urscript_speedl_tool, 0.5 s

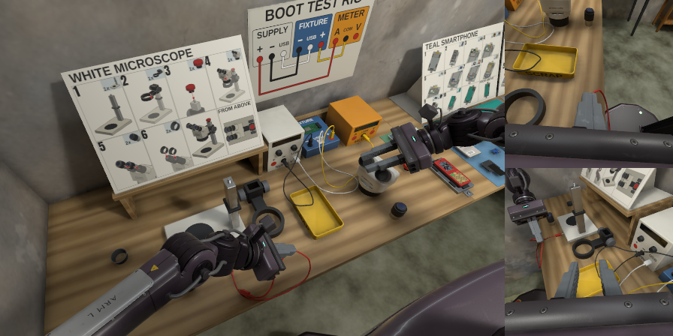R 278 523 452, -87 50 -3, -4 0 100, 29. L 80 640 278, 72 63 30, 39 -1 -92, 0. Base. Camera 762, -1 77 64, 100 1 0

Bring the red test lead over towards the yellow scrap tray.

speedl(in_tool([0.000, 0.000, 0.000, 0.00, 0.00, 0.00]), a=5) # right
rq_move(189) # right
speedl(in_tool([-0.031, -0.012, 0.156, -0.01, -0.12, 0.02]), a=5) # left
rq_move(255) # left
set_base([0.000, 0.000, 0.000])
